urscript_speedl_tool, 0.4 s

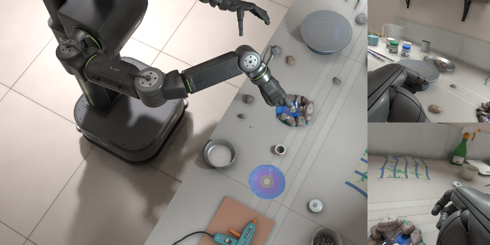R 236 1372 741, 43 89 18, 40 0 -92, 28, tips 13 12 91, 13 68 91, 5 36 62, -8 34 55, -18 33 50. L 156 1355 1001, 36 55 -76, -92 10 -37, 81, tips 13 10 103, 18 -89 104, 3 -89 105, -11 -90 102, -24 -88 86. Camera 1494, -5 90 43, 100 6 0

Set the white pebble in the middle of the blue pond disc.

speedl(in_tool([-0.001, 0.000, -0.003, 0.00, 0.00, 0.00]), a=5) # right
rq_move(167) # right
set_thumb([0.000, 0.000, 0.000]) # right
set_index([0.000, 0.000, 0.000]) # right
set_middle([0.000, 0.000, 0.000]) # right
set_ring([0.000, 0.000, 0.000]) # right
set_little([0.000, 0.000, 0.000]) # right
speedl(in_tool([0.000, 0.000, 0.000, 0.00, 0.00, 0.00]), a=5) # left
rq_move(0) # left
set_thumb([0.000, 0.000, 0.000]) # left
set_index([0.000, 0.000, 0.000]) # left
set_middle([0.000, 0.000, 0.000]) # left
set_ring([0.000, 0.000, 0.000]) # left
set_little([0.000, 0.000, 0.000]) # left
